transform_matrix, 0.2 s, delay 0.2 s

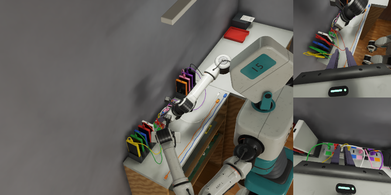R 597 56 71, 65 0 -76, 0 -100 -1, 16. L 422 255 229, 29 -48 -83, -88 -48 -3, 28. Base. Camera -141 1035 1544, 44 -53 -72, -83 -55 -11
right matrix: 0.764 -0.002 0.646 0.597 -0.005 -1.000 0.003 0.056 0.646 -0.006 -0.764 0.071; gripper: 0.016
left matrix: 0.383 -0.877 0.290 0.422 -0.734 -0.480 -0.480 0.255 0.560 -0.029 -0.828 0.229; gripper: 0.028
base: 0.000 0.000 0.000

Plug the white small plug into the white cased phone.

right matrix: 0.772 0.012 0.636 0.528 0.013 -1.000 0.004 0.053 0.636 0.005 -0.772 0.149
left matrix: 0.595 -0.665 0.452 0.428 -0.553 -0.746 -0.369 0.207 0.583 -0.031 -0.812 0.234; gripper: 0.020
